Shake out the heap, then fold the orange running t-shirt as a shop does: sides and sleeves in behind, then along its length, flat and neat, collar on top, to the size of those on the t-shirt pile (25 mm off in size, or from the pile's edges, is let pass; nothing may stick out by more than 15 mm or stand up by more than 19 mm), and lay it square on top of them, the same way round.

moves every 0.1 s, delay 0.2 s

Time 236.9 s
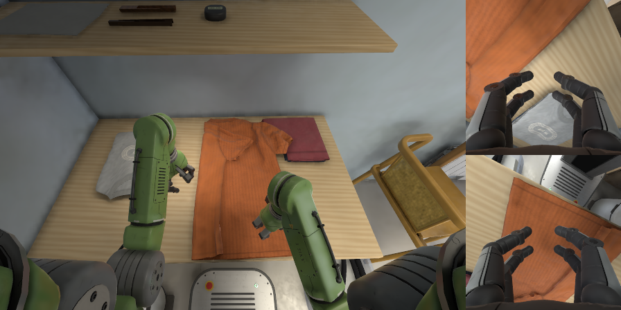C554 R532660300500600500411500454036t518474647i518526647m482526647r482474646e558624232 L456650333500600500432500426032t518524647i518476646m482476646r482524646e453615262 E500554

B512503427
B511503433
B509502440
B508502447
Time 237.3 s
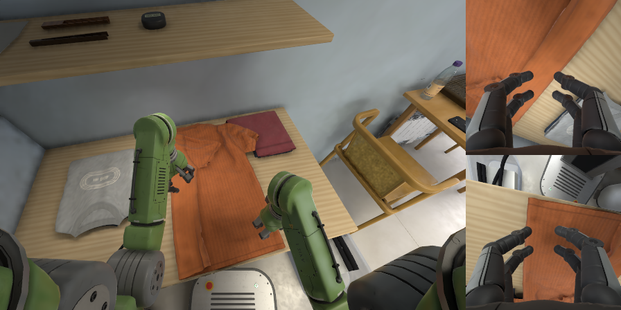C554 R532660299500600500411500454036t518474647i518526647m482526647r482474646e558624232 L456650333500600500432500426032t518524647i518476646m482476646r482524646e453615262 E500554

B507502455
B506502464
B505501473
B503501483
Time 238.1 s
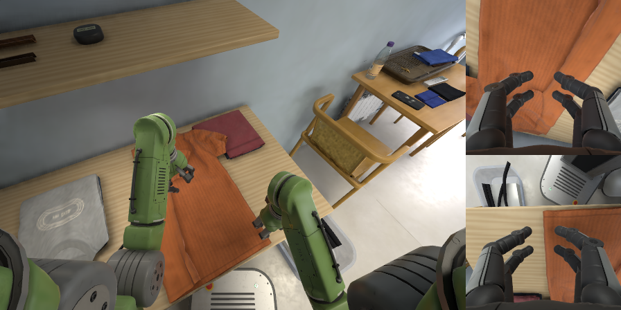C554 R532660299500600500411500454036t518474647i518526647m482526647r482474646e558624232 L456650333500600500432500426032t518524647i518476646m482476646r482524646e453615261 E500554

L497501505500506500500
L495501508500509501500
L492501510500512501500
L490501512501515501500
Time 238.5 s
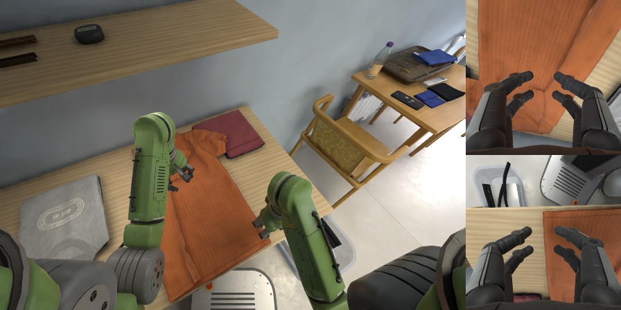C554 R532660300500600500411500454036t518474647i518526647m482526647r482474646e558624232 L454650335499600500427499432032t518524647i518476646m482476646r482524646e453615264 E500554

L490502513501517501500
L489502514501518501500
L489502514500518501500
L489502514501518501500
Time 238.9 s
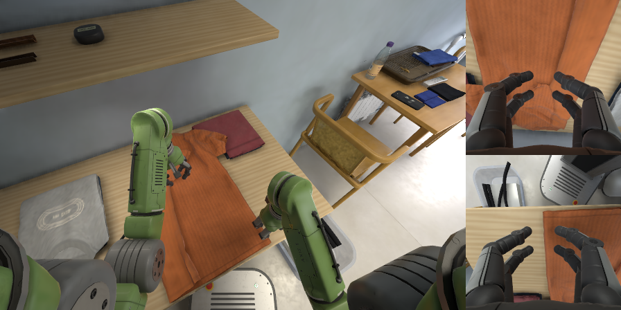C554 R532660300500600500411500454036t518474647i518526647m482526647r482474646e558624232 L450651341498600500413498451032t518524647i518476646m482476646r482524646e452614268 E500554

L489502514501518501500
L489502514501517501500
L489501514501517501500
L489502514501518501500
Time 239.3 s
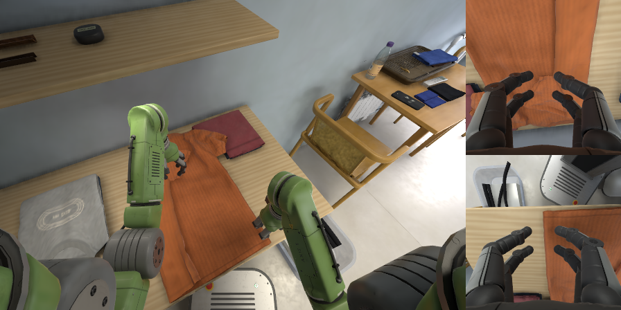C554 R532660300500600500411500454036t518474647i518526647m482526647r482474646e558624232 L445652347497600501403498476032t518524647i518476646m482476646r482524646e451613274 E500554

L489502514501518501500
L489502514501518501500
L489502513501518502500
L489501514501518502500
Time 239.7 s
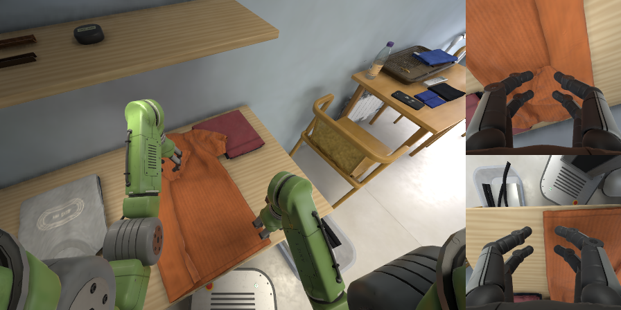C554 R532660300500600500411500454036t518474647i518526647m482526647r482474646e558624232 L440653354497600503400497502032t518524647i518476646m482476646r482524646e450612279 E500554

L489501514501517501500
L489501514501517501500
L489502513501518501500
L489502514501518501500
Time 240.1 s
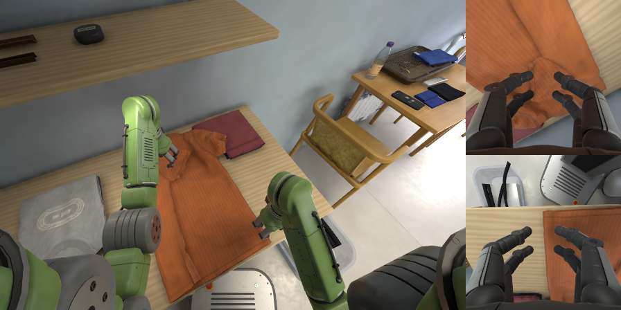C554 R532660299500600500411500454036t518474647i518526647m482526647r482474646e558624232 L436654360496600504404495528032t518524647i518476646m482476646r482524646e448611284 E500554

L489502514500518501500e495494511
L489501514501518501500e495493511
L489502514501518501500e495495510
L489502513501517501500e495496511
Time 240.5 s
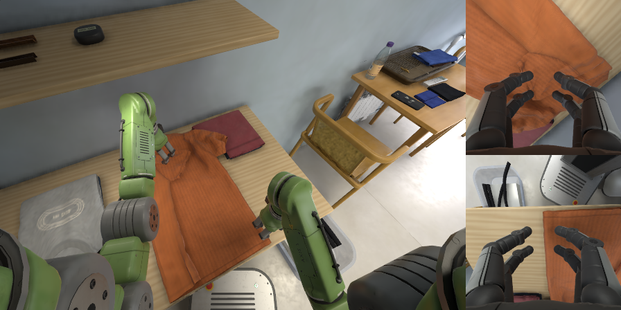C554 R532660299500600500411500454036t518474647i518526647m482526647r482474646e558624232 L431656367496600505415494552032t518524647i518476646m482476646r482524646e446609289 E500554

L490502513501517501500e495496511
L490501512501516501500e495496510
L492501510501514501500e496496509
L494500508501510501500
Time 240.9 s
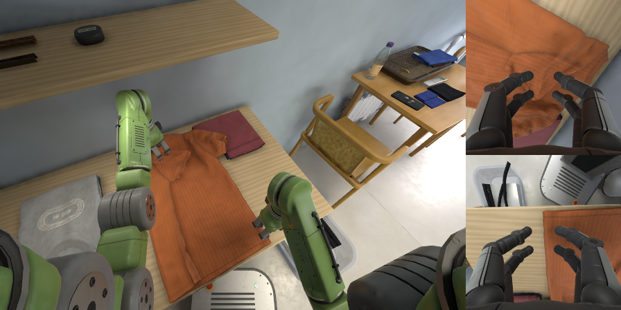C554 R532660299500600500411500454036t518474647i518526647m482526647r482474646e558624231 L426657372496600507431492572032t518524647i518476646m482476646r482524646e444607293 E500554

L496500505501507501500
L498500502
L499500500500501500500
L500499499
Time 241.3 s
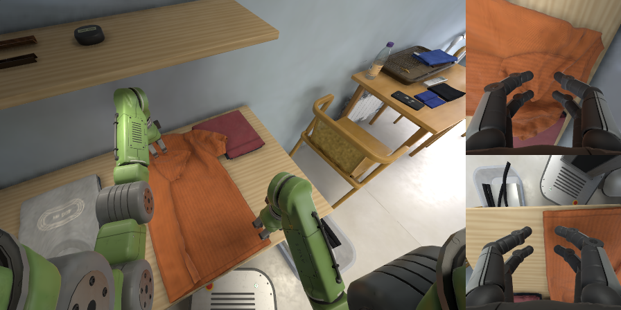C554 R532660299500600500411500454036t518474647i518526647m482526647r482474646e558624231 L424658375496600508440491579032t518524647i518476646m482476646r482524646e443606295 E500554

hold
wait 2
L498501501500502501500
L495503504500504501500
L491505508500506500500
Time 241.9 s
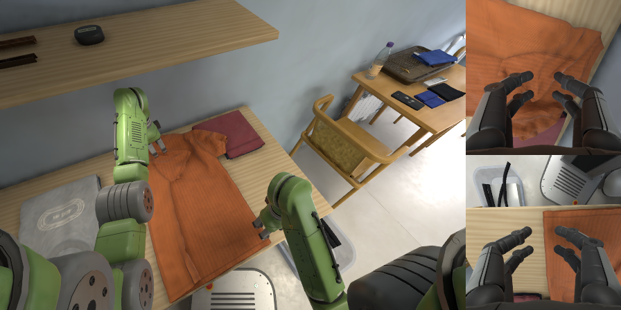C554 R532660299500600500411500454036t518474647i518526647m482526647r482474646e558624231 L424658375496600508440492579032t518524647i518476646m482476646r482524646e442606296 E500554

L488506511500508500500
L485508513500511501500
L484509514500512501500
L483510515500512501500
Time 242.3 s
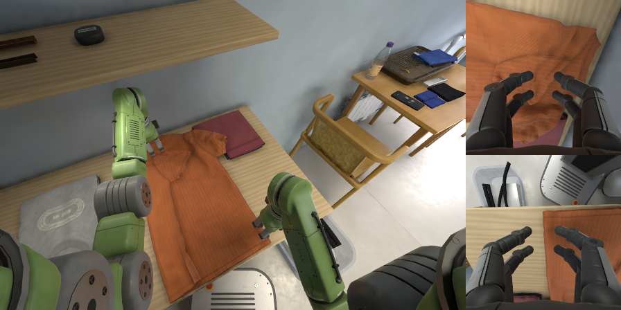C554 R532660299500600500411500454036t518474647i518526647m482526647r482474646e558624231 L420660379497600508448492585032t518524647i518476646m482476646r482524646e440605301 E500554

L482510515500512501500
L484509513501511502500
L487507511501510502500
L491505508501507501500
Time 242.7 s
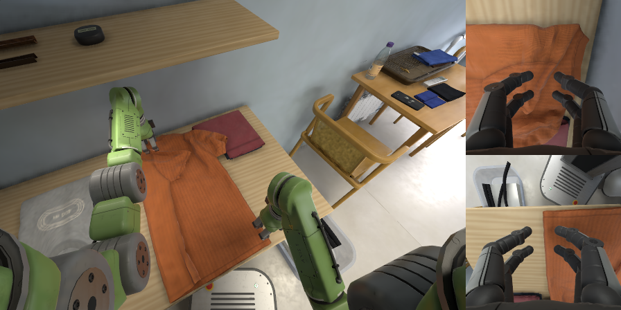C554 R532660299500600500411500454036t518474647i518526647m482526647r482474646e558624231 L412665386497600507464492593032t518524647i518476646m482476646r482524646e435602308 E500554

L493503506500505500500
hold
hold
L501499499501500501500
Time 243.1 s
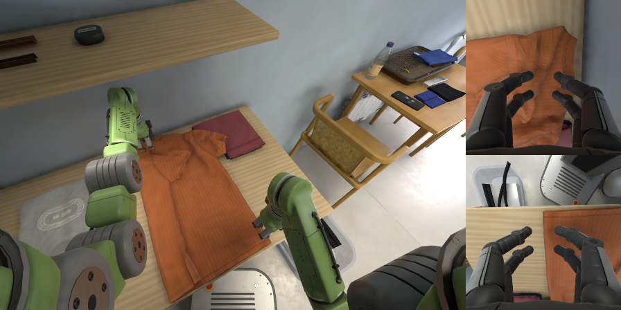C554 R532660299500600500411500454036t518474647i518526647m482526647r482474646e558624231 L408668390497600507474492596032t518524647i518476646m482476646r482524646e433600311 E500554

hold
hold
L499501499500501500500
L498503499500503500500
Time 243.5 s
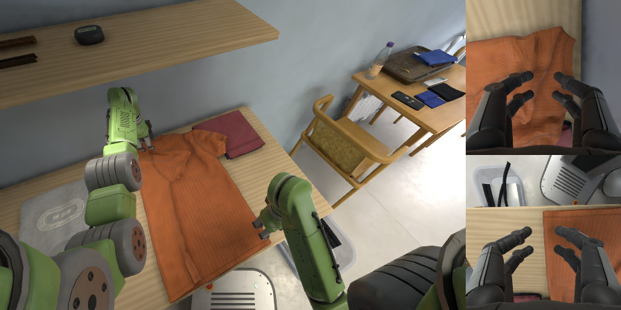C554 R532660299500600500411500454036t518474647i518526647m482526647r482474646e558624231 L408667390496600508474491596032t518524647i518476646m482476646r482524646e434600311 E500554

L497506498500505500500
L496508498500506500500
L495510498500507501500
L495510499500508501500
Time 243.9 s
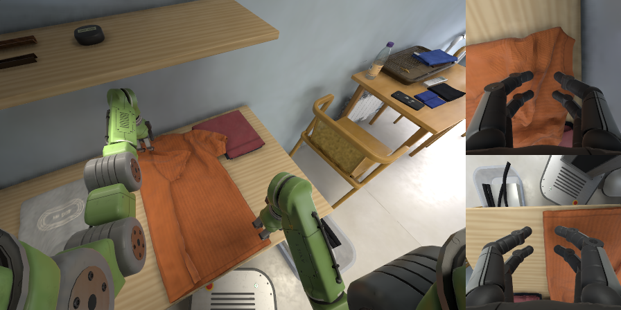C554 R532660299500600500411500454036t518474647i518526647m482526647r482474646e558624231 L407670389496600508479492597032t518524647i518476646m482476646r482524646e433601311 E500554

L496511498500509501500e498507502
L497512498500508501500e498508501
L499513498500506501500e499506502
L499511500500504500500
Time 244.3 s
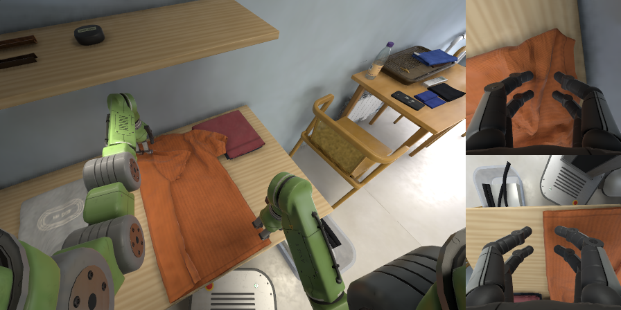C554 R532660299500600500411500454036t518474647i518526647m482526647r482474646e558624231 L405674389496600508491492599032t518524647i518476646m482476646r482524646e432602311 E500554

L500510499500502500500
L500509499
L501507499
L500504500
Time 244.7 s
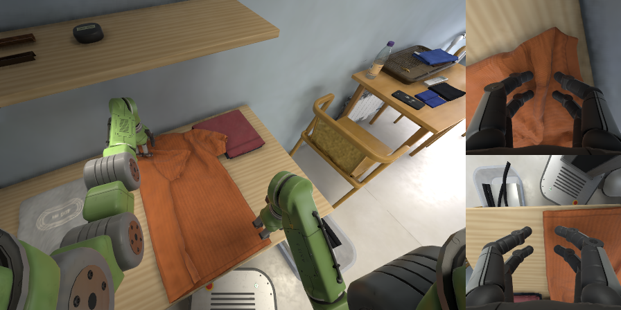C554 R532659299500600500411500454036t518474647i518526647m482526647r482474646e558623231 L405679389496600508496492600032t518524647i518476646m482476646r482524646e431603312 E500554

L500502499
hold
hold
hold
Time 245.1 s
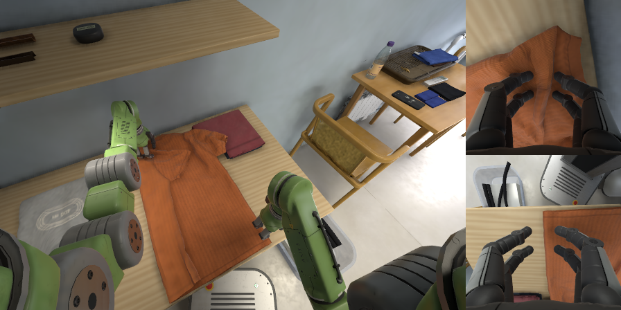C554 R532659299500600500411500454036t518474647i518526647m482526647r482474646e558623231 L405681389496600508496492600032t518524647i518476646m482476646r482524646e431603312 E500554

hold
hold
L501498499
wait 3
Lt500494500i500505500m500505500r500495500
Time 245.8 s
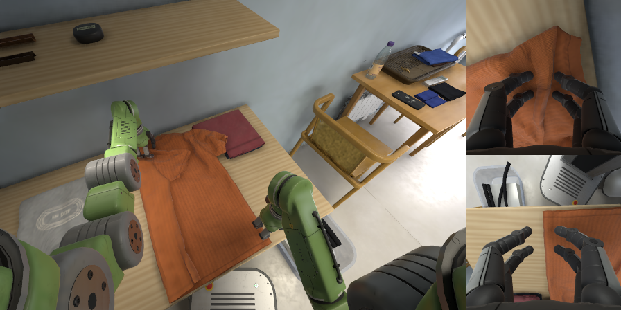C554 R532659299500600500411500454036t518474647i518526647m482526647r482474646e558623231 L405681389496600508496492600032t518524647i518476646m482476646r482524646e431603312 E500554

hold
Lt500494500i500505500r500495500
Lt500494500i500505500m500505500r500495500
Lt500494500i500505500m500505500r500495500
Lt500494500i500505500r500495500
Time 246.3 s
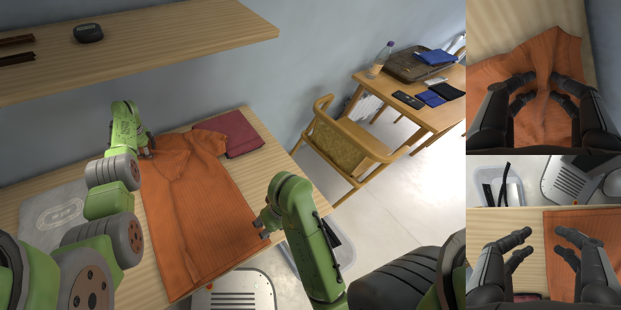C554 R532659299500600500411500454036t518474647i518526647m482526647r482474646e558623231 L405681389496600508496492600019t518517647i518481647m482481646r482518647e431603312 E500554

Lt500494500i500505500m500505500r500495500
Lt500494500i500505500m500505500r500495500
Lt500494500i500505500m500505500r500495500
Lt500494500i500505500m500505500r500495500
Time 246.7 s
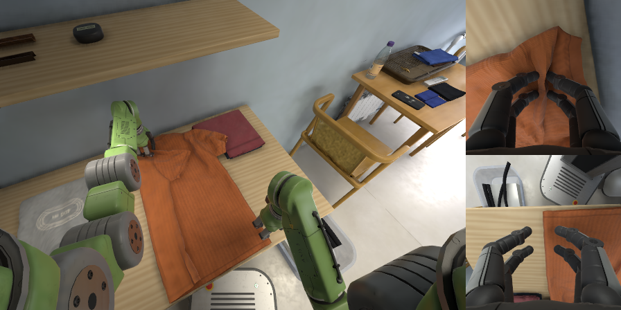C554 R532659299500600500411500454036t518474647i518526647m482526647r482474646e558623231 L405681389496600508496492600006t518509647i518487647m482487647r482513647e431603312 E500554

Lt500494500i500505500m500505500r500495500
Lt500494499i500506500m500505500r500495500
Li500507499m500505500r500494500
Lt500496498i500503498m500506499r500494499
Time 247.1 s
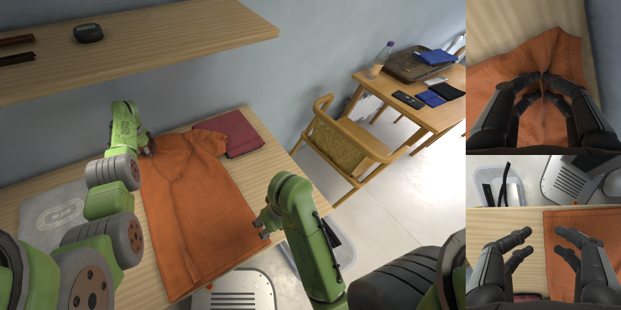C554 R532659299500600500411500454036t518474647i518526647m482526647r482474646e558623231 L405681389496600508496492600000t518505648i518489648m482491647r482508647e431603312 E500554

Li500503498m500507499r500492499
Lm500509498
Lt500484492i500523489m500522488r500478488
Lt500472483i500540475m500539473r500461472
Lt500463472i500551459m500549456r500451455
Lm500549457r500451456
hold
Lm500549458r500451457
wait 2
L500497499
L500495499
L499492499
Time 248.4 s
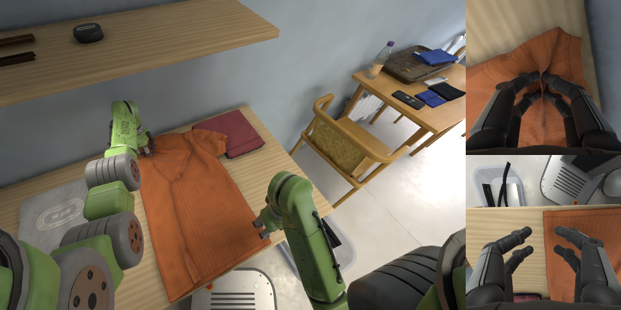C554 R532659299500600500411500454036t518474647i518526647m482526647r482474646e558623231 L405681389496600508496492600000t518503647i518488647m482491648r482507648e431603312 E500554

L498490498
L496490498
L495491498
L494494498
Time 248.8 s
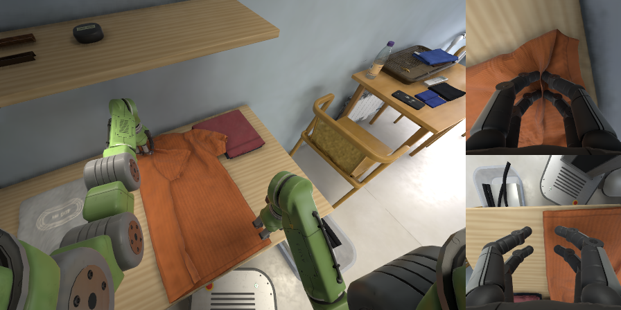C554 R532659299500600500411500454036t518474647i518526647m482526647r482474646e558623231 L404677389496600508496492600000t518503647i518488647m482491648r482507648e431602312 E500554

L493496497500499500500
L491497496501498500500
L490497495501497500500
L490498495501497500500
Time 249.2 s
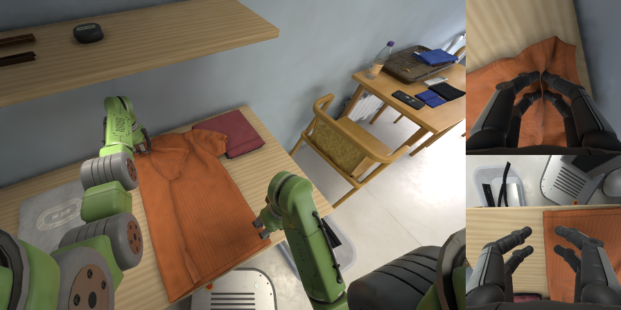C554 R532659299500600500411500454036t518474647i518526647m482526647r482474646e558623231 L401675389496600508495492600000t518503647i518488647m482491648r482507648e429602311 E500554

L490498495501497500500
L490498495
L490499495500498501500
L491501495
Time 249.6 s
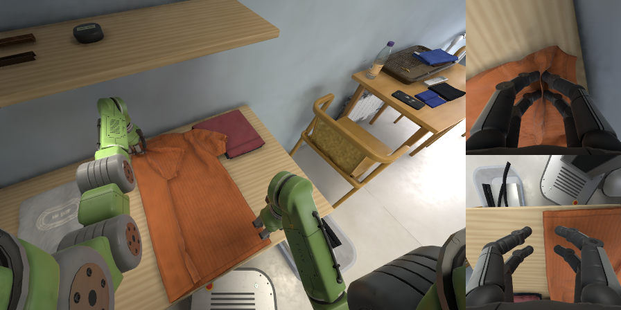C554 R532659299500600500411500454036t518474647i518526647m482526647r482474646e558623231 L396675387496599509491490599000t518503647i518488647m482491648r482507648e427602310 E500554

L492504495
L494505496501500500500
L495505497
L496504497
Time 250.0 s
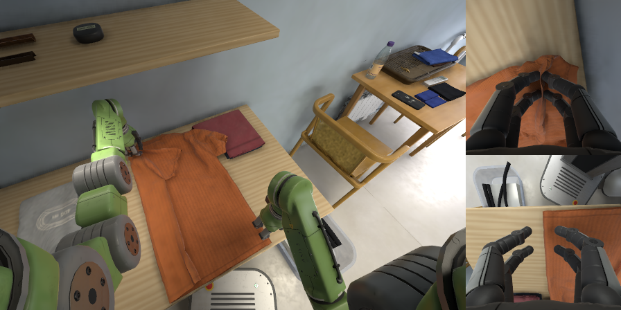C554 R532659299500600500411500454036t518474647i518526647m482526647r482474646e558623231 L393676385495599509490491599000t518503647i518488647m482491648r482507648e426603309 E500554

L498503498
hold
L501500499
hold
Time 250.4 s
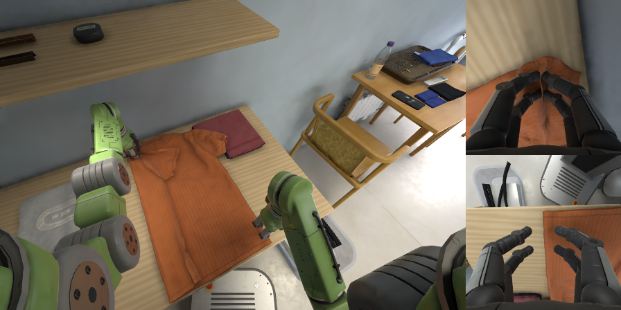C554 R532659299500600500411500454036t518474647i518526647m482526647r482474646e558623231 L391678385495599510490490599000t518503647i518488647m482491648r482507648e425604309 E500554

hold
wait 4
L501500498
L502501497
L502501497
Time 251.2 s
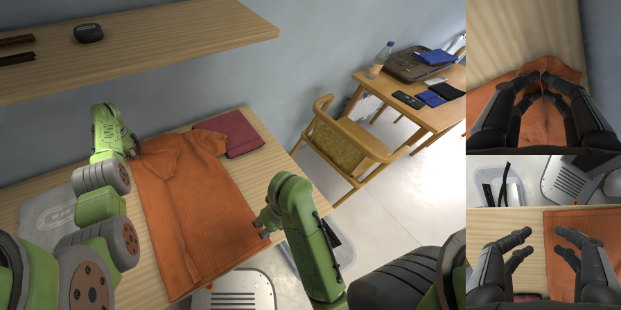C554 R532659299500600500411500454036t518474647i518526647m482526647r482474646e558623231 L391679384495599510490490599000t518503647i518488647m482491648r482507648e425604309 E500554

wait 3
L501499499t500468477i500547465m500545464r500455463
Lt500487490i500527484m500525483r500476483
Lt500511498i500499497m500496496r500505496
Lt500520500i500487500m500485499r500517499
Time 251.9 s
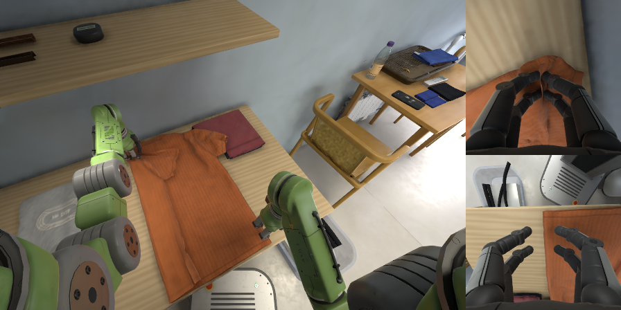C554 R532659299500600500411500454036t518474647i518526647m482526647r482474646e558623231 L391679384495599510490490599000t518504647i518488647m482491648r482507648e426605308 E500554

Lt500521500i500483500m500482500r500519500
Lt500514501i500486502
Lt500503500i500495500m500494500r500506500
Lm500499500
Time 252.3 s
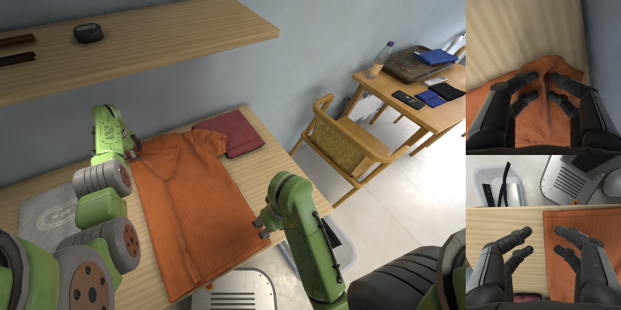C554 R532659299500600500411500454036t518474647i518526647m482526647r482474646e558623231 L391679384495599510490490599029t518524646i518478646m482478646r482522646e426605308 E500554

Lr500499500
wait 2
L501495499
L501491499
L501487499
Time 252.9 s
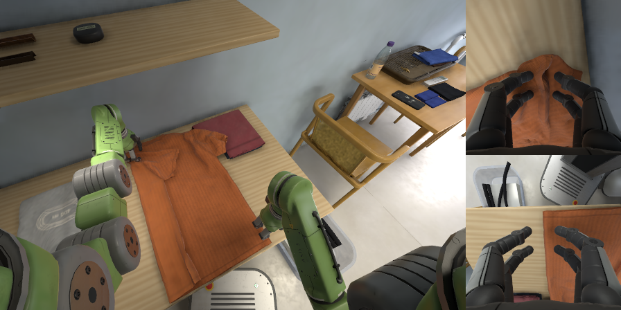C554 R532659299500600500411500454036t518474647i518526647m482526647r482474646e558623231 L391679384495599510490490599032t518524647i518476646m482475646r482525646e426605308 E500554

L501484499
L502482499500499500500
L503482498500497500500
L506483498500495499500
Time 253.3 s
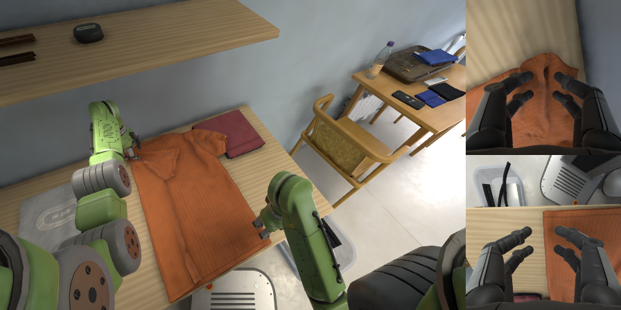C554 R532659299500600500411500454036t518474647i518526647m482526647r482474646e558623231 L392674384495599510489490599032t518524647i518476646m482475646r482524646e426603307 E500554

L508484499501493499500
L512485499501491499500
L516485499501491500500
L520487499500492500500
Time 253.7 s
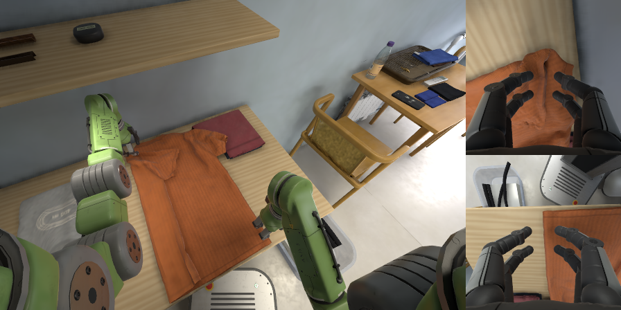C554 R532659299500600500411500454036t518474647i518526647m482526647r482474646e558623231 L394667384495599511481489598032t518524647i518476646m482475646r482524646e428603306 E500554

L522489499500492499500
L522490499501492499500
L520492499501494499500
L516495499500495499500
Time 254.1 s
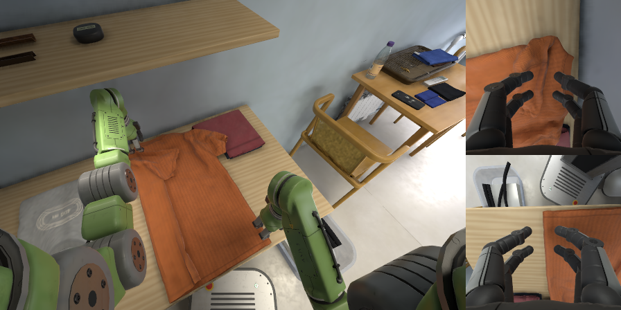C554 R532659299500600500411500454036t518474647i518526647m482526647r482474646e558623231 L402662384494599511469488594032t518524647i518476646m482475646r482524646e433604304 E500554

L512497500
L507498499500498500500
L502499499
L500499499500500500500
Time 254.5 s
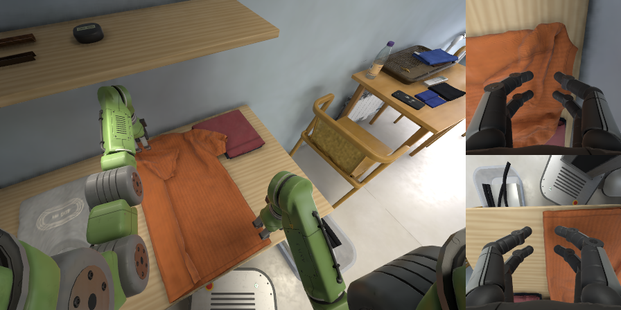C554 R532659299500600500411500454036t518474647i518526647m482526647r482474646e558623231 L408660384495599511463488592032t518524647i518476646m482475646r482524646e435604304 E500554

L500499499
L501499499
L505499500500498500500
L510498501501496499500
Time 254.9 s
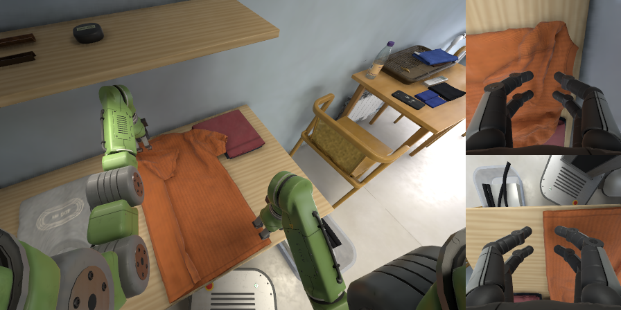C554 R532659299500600500411500454036t518474647i518526647m482526647r482474646e558623231 L408660384495599511463488592032t518524647i518476646m482475646r482524646e435604304 E500554

L517497502501493498500
L522496504501491498500
L527495505502488498500
L530495505502487497500
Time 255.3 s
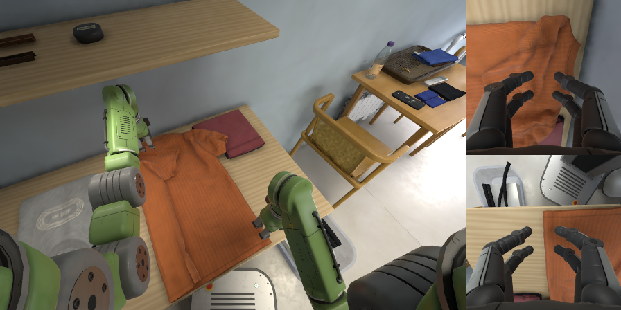C554 R532659299500600500411500454036t518474647i518526647m482526647r482474646e558623231 L414660385495599512456488589032t518524647i518476646m482475646r482524646e438605304 E500554

L532495505502486497500
L531496505502487497500
L528496505502488497500
L524496505502489497500
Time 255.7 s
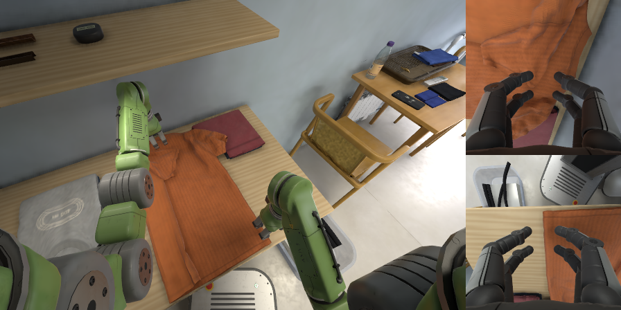C554 R532659299500600500411500454036t518474647i518526647m482526647r482474646e558623231 L426658388496599514439487578032t518524647i518476646m482475646r482524646e443606304 E500554

L519496503502492498500
L513497501501495498500
L507498500
hold
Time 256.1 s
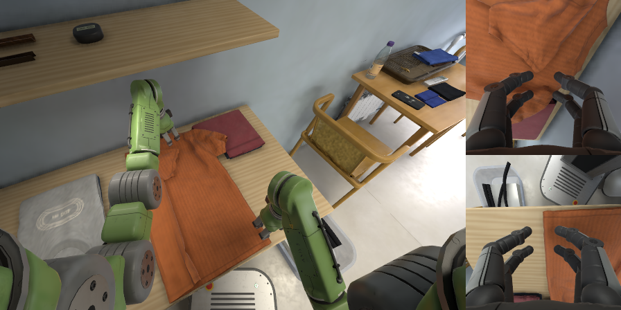C554 R532659299500600500411500454036t518474647i518526647m482526647r482474646e558623231 L435657390498599516428487569032t518524647i518476646m482475646r482524646e446607304 E500554

L500500499500500500500
hold
L500499499500499500500
L504499500500497499500
L509499501501495499500
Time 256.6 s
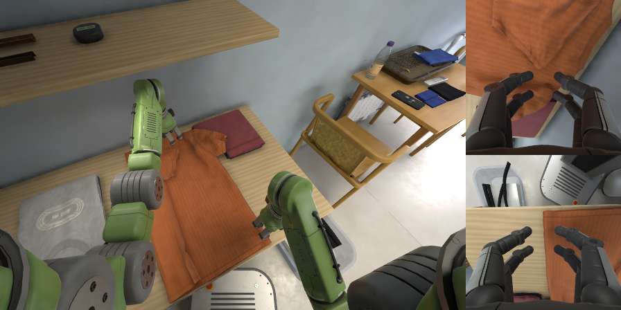C554 R532659299500600500411500454036t518474647i518526647m482526647r482474646e558623231 L436657390498599516427488567032t518524647i518476646m482475646r482524646e446607305 E500554

R500500499 L514499502501492498500
R500501499 L519499502501489497500
R500502499 L523499503501486497500
R500502499 L526500504502485497500
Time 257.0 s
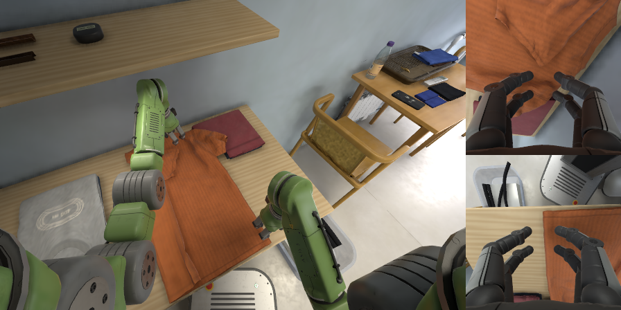C554 R532659299500600500411500454036t518474647i518526647m482526647r482474646e558624231 L441656391499599516421489560032t518524647i518476646m482475646r482524646e448608305 E500554

R500503499 L527499505502484496500
R500504499 L528499505502484496500
R500504499 L527499506502484496500
R500504499 L527499506502484496500
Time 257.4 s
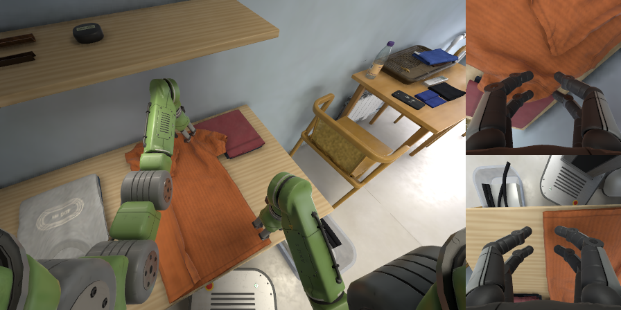C554 R532661299500600500411500454036t518474647i518526647m482526647r482474646e558625231 L452656393500598518409493540032t518524647i518476646m482475646r482524646e453609306 E500554

R500505499 L527499506502484496500
R499505499 L526499506502483496500
R499505499 L526500507502483495500
R499506499 L527499508502484495500
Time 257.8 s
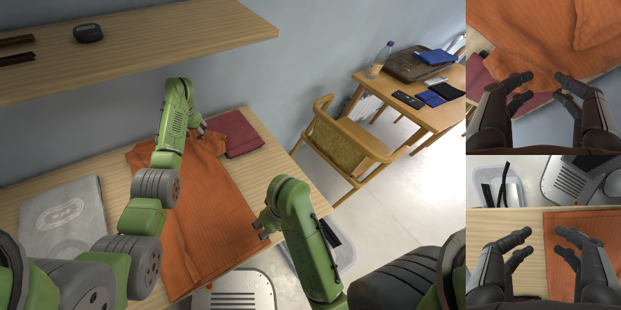C554 R532663299500600500411500454036t518474647i518526647m482526647r482474646e558626231 L463657396501598521402497518032t518524647i518476646m482475646r482524646e458609308 E500554

R500507499 L526501507502485495500
R500508499 L526502507503484494500
R499509498 L526504508503484494500
R499509499 L526504508502485494500
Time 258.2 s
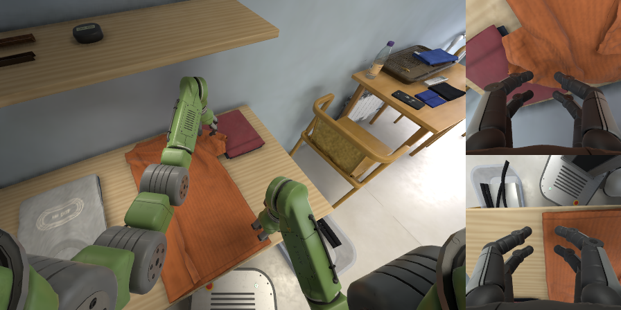C554 R532666299500600500411500454036t518474647i518526647m482526647r482474646e558629231 L474657400502597524400504494032t518524647i518476646m482475646r482524646e462609310 E500554

R499509499 L524504508502486495500
R499508499 L520504507502487496500
R499506499 L515504504502491497500
R500505499 L510502502501494497500
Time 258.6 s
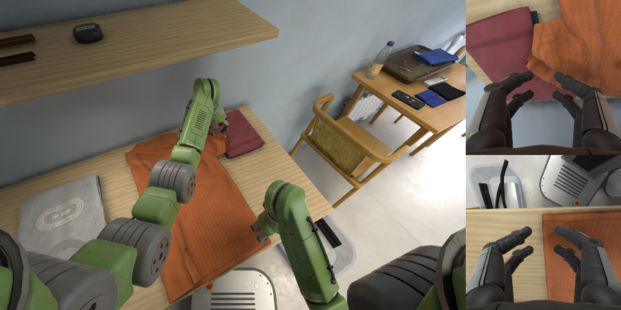C554 R531670299500600500411500454036t518474647i518526647m482526647r482474646e558631230 L485659404504596527405511472032t518524647i518476646m482475646r482524646e467608312 E500554

L505500501501497498500
hold
hold
L499499499500500500500
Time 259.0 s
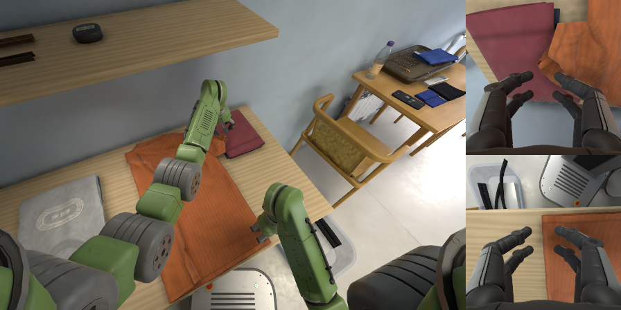C554 R531672299500600500411500454036t518474647i518526647m482526647r482474646e558632230 L489660405504596529408515465032t518524647i518476646m482475646r482524646e468608312 E500554

L499500499
R499500499 L500501500500501501500
R499501498 L502501501501502502500
R499503498 L503502503501504503500
R499504498 L504504504501505503500
